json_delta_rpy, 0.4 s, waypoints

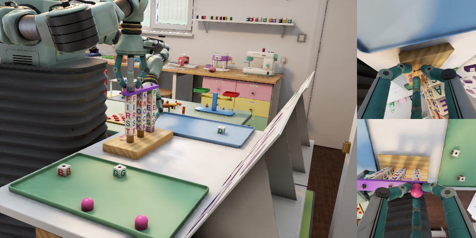R 389 -161 216, 0 0 -100, -68 -73 0, 27, tips 0 -21 146, 19 11 147, -18 11 147. L 395 4 53, 11 -61 -79, 98 18 0, 22, tips 0 19 147, 17 -9 146, -16 -9 147. Base. Camera 701 -1089 395, -16 95 -28, 98 18 5

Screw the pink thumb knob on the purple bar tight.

{"right": {"position": {"x": -0.5, "y": -0.5, "z": -0.3}, "rotation": {"roll": -0.4, "pitch": -0.1, "yaw": -35.6}, "grip": 0.05, "thumb": {"thumb_x": 0.0, "thumb_y": 9.7, "thumb_z": -4.1}, "index": {"index_x": -14.7, "index_y": -8.3, "index_z": -7.8}, "middle": {"middle_x": 12.6, "middle_y": -7.5, "middle_z": -6.7}}, "left": {"position": {"x": 0.1, "y": 0.3, "z": -0.4}, "grip": 0.17, "thumb": {"thumb_x": 0.0, "thumb_y": 0.4, "thumb_z": 0.2}, "index": {"index_x": 2.0, "index_y": -1.1, "index_z": 2.0}, "middle": {"middle_x": 0.2, "middle_y": 0.3, "middle_z": 0.1}}, "base": {"forward": 0.0, "left": 0.2, "turn_left": 0.0}}
